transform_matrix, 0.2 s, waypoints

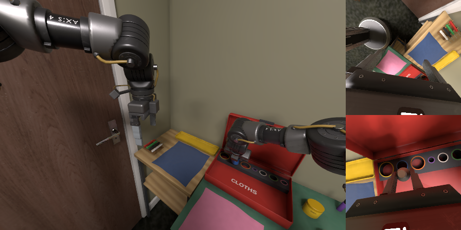R 728 -203 92, 51 -24 -82, -43 -90 0, 34. L 484 191 363, 0 0 -100, 100 0 0, 110. Base. Camera 140 20 613, 87 20 -45, 22 -98 0
right matrix: 0.743 -0.428 0.515 0.728 -0.351 -0.904 -0.244 -0.203 0.570 0.001 -0.822 0.092; gripper: 0.034
left matrix: -0.002 1.000 -0.002 0.484 1.000 0.002 -0.001 0.191 -0.001 -0.002 -1.000 0.363; gripper: 0.110
base: 0.000 0.000 0.000

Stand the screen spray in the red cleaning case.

right matrix: 0.743 -0.428 0.515 0.734 -0.351 -0.904 -0.244 -0.204 0.570 0.001 -0.822 0.091; gripper: 0.030
